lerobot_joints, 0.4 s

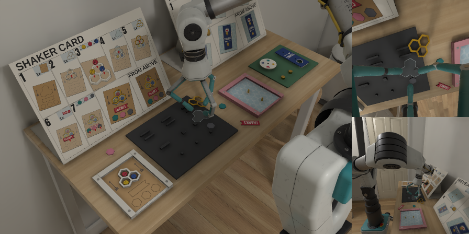R joints 120 34 -126 100 -65 73 6, 474 -109 19, -19 -1 -98, -67 -73 14, 42, tips 0 -27 167, 24 14 167, -24 14 167. Torso joints 270. Camera -87 468 808, 54 -46 -71, -65 -76 0
{"j1.pos": 119.6, "j2.pos": 34.3, "j3.pos": -125.6, "j4.pos": 99.6, "j5.pos": -64.7, "j6.pos": 73.2, "j7.pos": 6.2, "grip.pos": 24, "thumb_x.pos": 0.0, "thumb_y.pos": -27.5, "thumb_z.pos": 167.2, "index_x.pos": 23.6, "index_y.pos": 13.7, "index_z.pos": 167.3, "middle_x.pos": -24.3, "middle_y.pos": 14.0, "middle_z.pos": 167.4, "t1.pos": 269.6}

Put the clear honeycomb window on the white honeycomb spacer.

{"j1.pos": 116.5, "j2.pos": 34.5, "j3.pos": -124.5, "j4.pos": 99.5, "j5.pos": -67.8, "j6.pos": 72.3, "j7.pos": 7.4, "grip.pos": 24, "thumb_x.pos": 0.0, "thumb_y.pos": -27.5, "thumb_z.pos": 167.1, "index_x.pos": 23.7, "index_y.pos": 13.8, "index_z.pos": 167.2, "middle_x.pos": -23.8, "middle_y.pos": 13.8, "middle_z.pos": 167.3, "t1.pos": 266.3}
